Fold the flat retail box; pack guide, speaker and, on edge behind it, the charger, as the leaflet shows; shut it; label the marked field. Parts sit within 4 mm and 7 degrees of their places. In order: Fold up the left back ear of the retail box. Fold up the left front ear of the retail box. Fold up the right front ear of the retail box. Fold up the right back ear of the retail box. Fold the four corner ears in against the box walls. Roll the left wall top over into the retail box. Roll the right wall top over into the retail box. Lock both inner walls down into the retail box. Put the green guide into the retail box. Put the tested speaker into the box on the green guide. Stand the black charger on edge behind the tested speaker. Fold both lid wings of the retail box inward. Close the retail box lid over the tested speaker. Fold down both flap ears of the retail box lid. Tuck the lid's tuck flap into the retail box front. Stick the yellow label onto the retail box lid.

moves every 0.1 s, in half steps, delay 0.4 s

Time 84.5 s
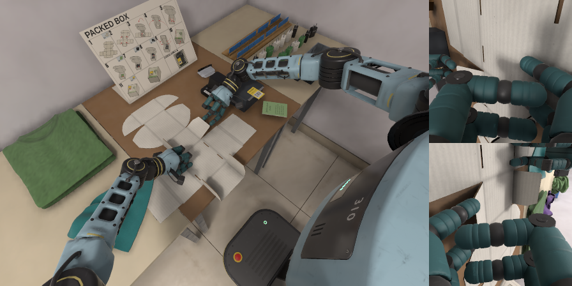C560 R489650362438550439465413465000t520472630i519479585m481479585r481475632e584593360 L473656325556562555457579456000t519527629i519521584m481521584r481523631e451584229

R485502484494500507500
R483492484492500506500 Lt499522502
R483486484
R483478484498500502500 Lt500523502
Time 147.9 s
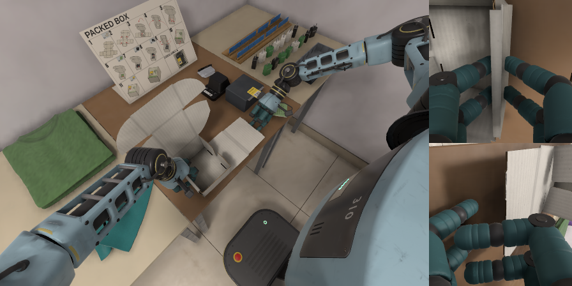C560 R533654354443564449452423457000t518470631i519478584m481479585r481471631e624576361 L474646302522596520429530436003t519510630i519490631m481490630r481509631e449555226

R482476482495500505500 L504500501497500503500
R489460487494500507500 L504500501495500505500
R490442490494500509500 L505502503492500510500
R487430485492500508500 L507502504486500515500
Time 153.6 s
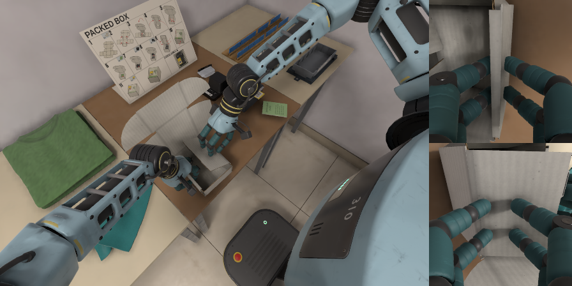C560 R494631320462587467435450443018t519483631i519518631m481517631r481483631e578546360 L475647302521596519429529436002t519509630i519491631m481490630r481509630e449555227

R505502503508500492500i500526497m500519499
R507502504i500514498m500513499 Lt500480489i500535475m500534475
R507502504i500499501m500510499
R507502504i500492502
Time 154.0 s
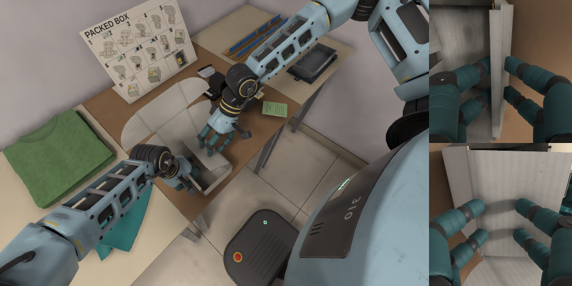C560 R495631320465589470433454441049t519467631i519532631m481531632r481469632e576543358 L475647302521596519429529436002t519509630i519491631m481490630r481509630e449555227

R507504504
R507504504i500494501m500498500
R507504504m500495501
R507504504i500496500m500494501
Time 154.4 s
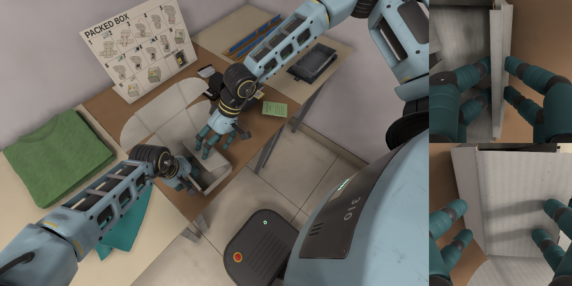C560 R496631321468590472432457440072t519459631i519548630m481546630r481460631e576542358 L475647302521596520429529436002t519509630i519491631m481490630r481509630e449555227

R507504504498500502500
R505504503497500503500i500497500
R505504503497500505500
R505506503494500507500i500501500
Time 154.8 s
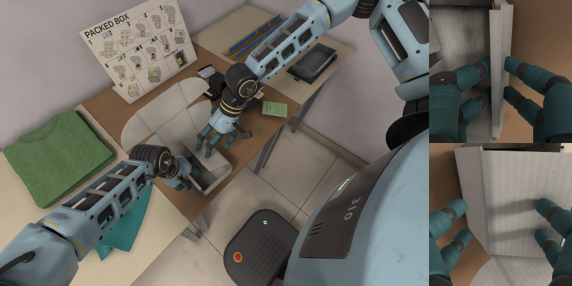C560 R497632322468590472432457440067t519459631i519542631m481544631r481460631e577543359 L475647302521596519429529436002t519509630i519491631m481490630r481509630e449555227

R507508504492500510500m500498500
R505510503489500514500
R504512501486500515500i500501500
R500514498486500517500 L502502498505500495500
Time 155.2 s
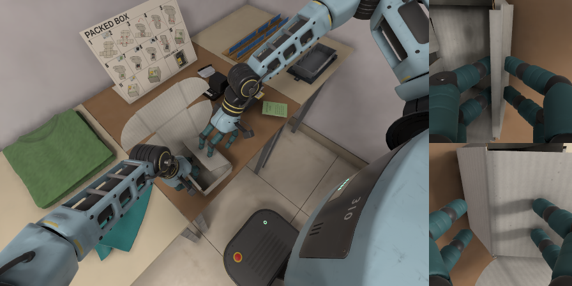C560 R498633322466589470433455441064t519459631i519540631m481542631r481459631e579545360 L475647302521596519429529436002t519509630i519491631m481490630r481509630e449555227

R497516495486500515500 L502502498508500492500
R494516490m500501500 L502500498506500491500
R490516488500500498500
R489518487511500488500
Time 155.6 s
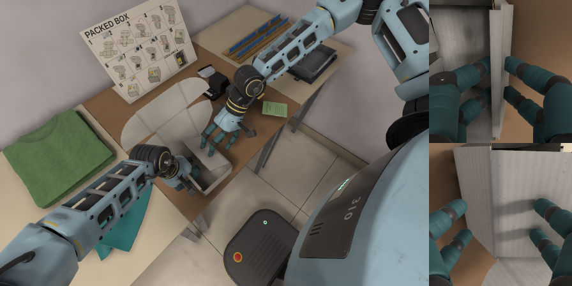C560 R498635323459584464437445445066t519459631i519541631m481541631r481459631e585551363 L475647302521596520429529436002t519509630i519491631m481490630r481509630e449555227

R490520490518500482500m500499500
R494524492519500478500m500499500
R495528493519502480500i500499500m500499500
R495534495514502483500 Lt500481490m500535474r500468478
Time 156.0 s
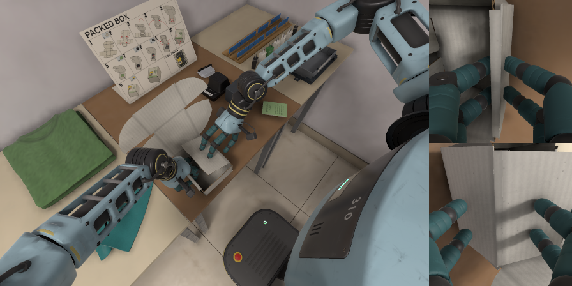C560 R497637321456581461439441447066t519459631i519542631m481541631r481459631e582553363 L475647302525594522430533437002t519509630i519491631m481490630r481509630e449556225

R495540495511500488500i500497501
R495546497m500496501 Lt500482491m500536473r500469480
R495552495506500491500i500493503m500494502
R495550495504502493500i500490503m500491503 L503500503500502502500
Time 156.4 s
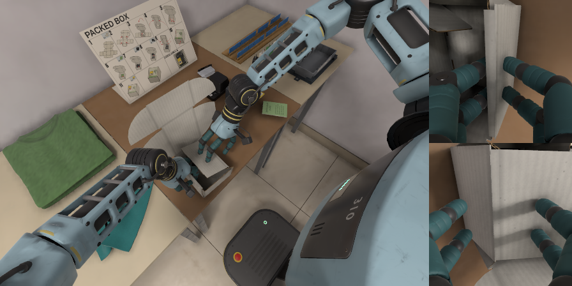C560 R496639321463587468435451442067t519459631i519543630m481543630r481459631e576548360 L475647302525594522430533437002t518508629i519490631m481489631r481508630e449556225

R497548497i500487503m500487503
R498498500502500498500t500499500i500485503r500498500 L498500500500500500500
R498502502500500500500i500481504m500482503 L498500500498500502500
Ri500481503m500482502
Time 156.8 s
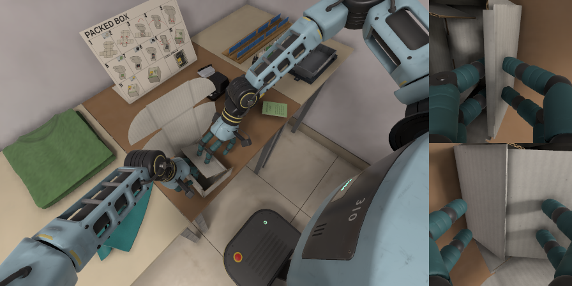C560 R496642321463587468435451442074t519459631i519549629m481549629r481459631e574550360 L475647302526594523431535437002t518508629i519489632m481489631r481507629e448557224

Ri500489501m500498500 Lt500483492i500537473m500537472r500470481
R503500497i500493500m500505499
Ri500497499 Li500538472m500537471
Ri500500499m500505499
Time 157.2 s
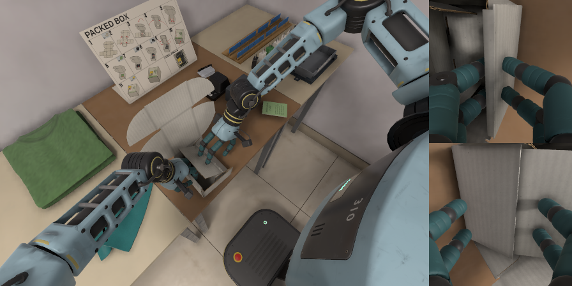C560 R495643321460585465437447444065t519459631i519540632m481539632r481458631e577553361 L475647302528593524431537437003t518508629i519489632m481488631r481507629e448558223

Ri500503499m500504499
Ri500508499m500504499
Ri500508499 L504502499
Ri500508499m500504500
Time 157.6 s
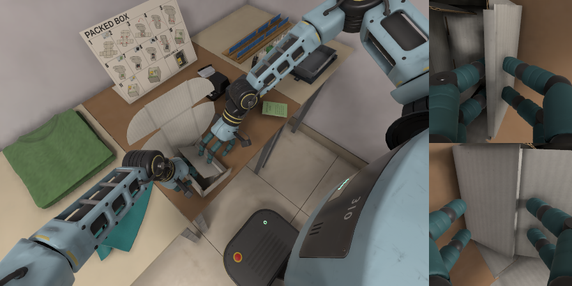C560 R495643321460585466436448443059t519458631i519533633m481539632r481458631e576552361 L475647302526594524431535437003t518508629i519490632m481489631r481508630e448557224

Ri500507499
Ri500506500
Ri500505500
Ri500505500
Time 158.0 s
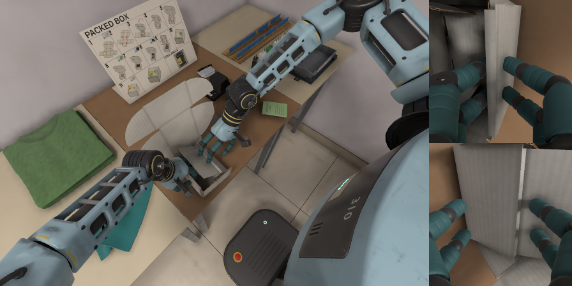C560 R495643321460586466436448443062t519458631i519537631m481542631r481458631e576551361 L475647302526594523431535437003t518509630i519490632m481489631r481508630e448557224

R502496498497500503500
R506490499489502512500
R510482500479502520500m500501500
R514474503473502527500i500499500m500499500
R515472507470500532500i500497500m500498500
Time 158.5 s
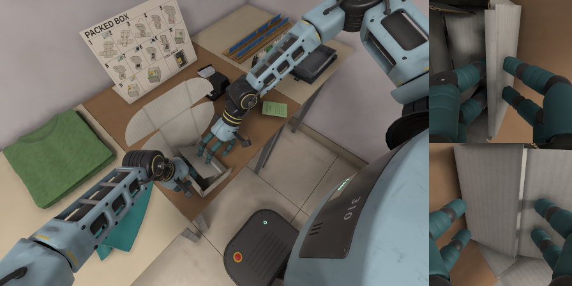C560 R496643321461586466436448443067t519458631i519542631m481543631r481458631e576551361 L475647302526594523431535437003t518509630i519490632m481489631r481508630e448557224

R514474509470500534500
R514478509472500535500 Lt500480490i500534475m500534474r500467479
R512482509472500533500
R510486508472500533500 Lt500478488i500533476m500533475r500466477
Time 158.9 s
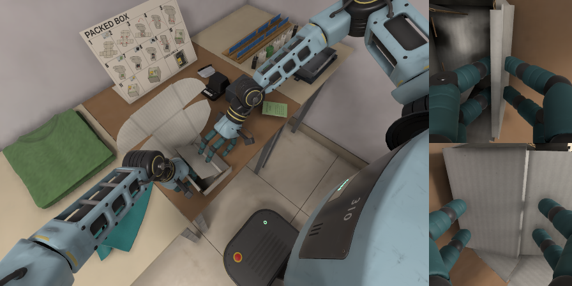C560 R497640321450576457443434451070t519458631i519545631m481544631r481458631e589561366 L475647302526594523431535437002t518510630i519492631m481491630r481509631e448557224

R510492508472500533500
R508494508477502528500
hold
R504498501
